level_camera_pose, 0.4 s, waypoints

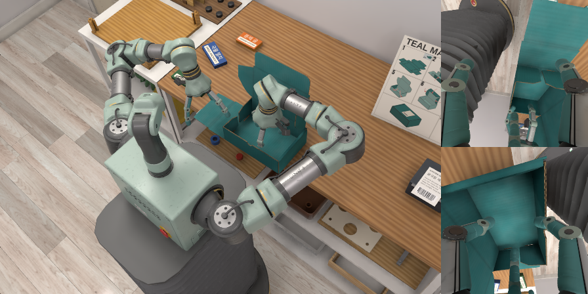R 12 1248 889, -6 100 8, -99 -5 -11, 76, tips 0 -46 146, 40 23 147, -40 23 147. L -181 1211 972, 22 94 -27, 7 26 96, 142, tips 0 82 146, 71 -41 147, -70 -41 147. Base. Camera 1346, -10 83 56, 99 12 0
R503812472494600508401495489076t500500500i500500500m500500500 L455803493522594473507526596142t500500500i500500500m500500500 B500500500

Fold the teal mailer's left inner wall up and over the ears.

R505830473497600504401498488077 L438802495531581451537537585142t500499501i501500500m501500500
